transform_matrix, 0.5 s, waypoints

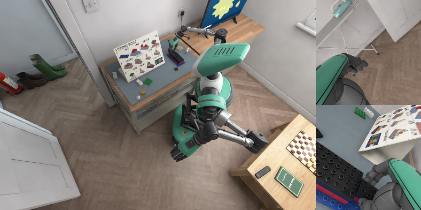R 390 -480 58, 4 7 -100, 69 72 8, 25, tips 15 28 124, 23 68 125, 7 68 125, -10 43 56, -22 41 51. L 245 500 265, 0 1 -100, -77 -64 0, 96, tips 15 12 123, 21 -106 124, 4 -106 125, -13 -107 122, -28 -104 102. Base. Camera 379 674 1054, 4 -46 -88, -98 -17 4
right matrix: -0.722 0.690 0.044 0.390 0.691 0.719 0.073 -0.480 0.019 0.083 -0.996 0.058; gripper: 0.025; thumb: 0.015 0.028 0.124; index: 0.023 0.068 0.125; middle: 0.007 0.068 0.125; ring: -0.010 0.043 0.056; little: -0.022 0.041 0.051
left matrix: 0.637 -0.771 0.000 0.245 -0.771 -0.637 0.007 0.500 -0.005 -0.004 -1.000 0.265; gripper: 0.096; thumb: 0.015 0.012 0.123; index: 0.021 -0.106 0.124; middle: 0.004 -0.106 0.125; ring: -0.013 -0.107 0.122; little: -0.028 -0.104 0.102
base: 0.000 0.000 0.000

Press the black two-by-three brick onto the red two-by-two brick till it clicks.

right matrix: -0.723 0.690 0.042 0.392 0.691 0.719 0.073 -0.477 0.020 0.082 -0.996 0.055; gripper: 0.010; thumb: 0.019 0.063 0.108; index: 0.021 0.048 0.118; middle: 0.006 0.050 0.117
